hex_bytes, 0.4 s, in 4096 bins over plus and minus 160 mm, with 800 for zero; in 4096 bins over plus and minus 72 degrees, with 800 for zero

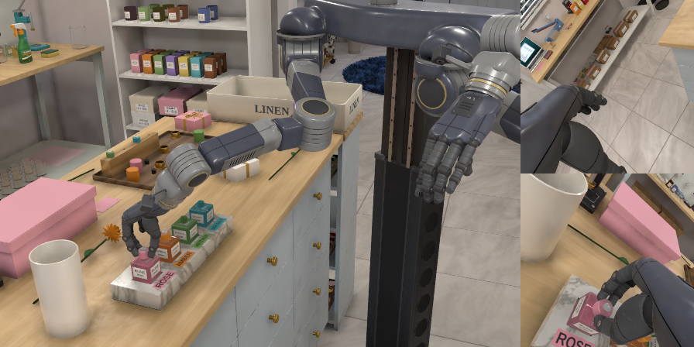R -265 633 1051, -3 100 1, -91 -3 42, 17, tips 15 30 124, 23 62 125, 5 62 125, -10 43 55, -22 42 51. L 278 387 830, 0 100 0, 77 0 64, 96, tips 15 12 123, 21 -106 124, 4 -106 125, -13 -107 122, -28 -104 102. Base. Camera 737, -1 40 91, 100 3 0

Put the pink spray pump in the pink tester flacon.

7FF8087FB80680C6CAC1A7E870683880789781C80087E81D800800800800800800800800800800800800000800800800800800800800800800800800800800800800800800800
